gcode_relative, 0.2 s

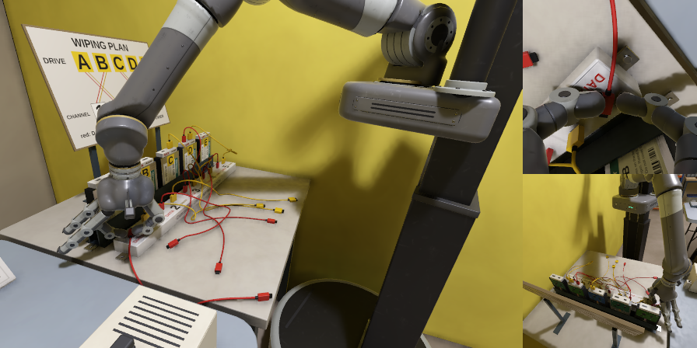R 494 504 46, 15 -1 -99, 48 88 6, 10, tips 0 -17 156, 30 125 157, 0 16 160, -30 125 157. Base. Camera -54 755 454, 52 -76 -39, -80 -59 8

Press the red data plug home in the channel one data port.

G91 G1 X-0.2 Y-0.6 Z-0.2 A0.0 B0.0 C0.0 S14.9
M100 (thumb) 0.0 -1.0 0.6
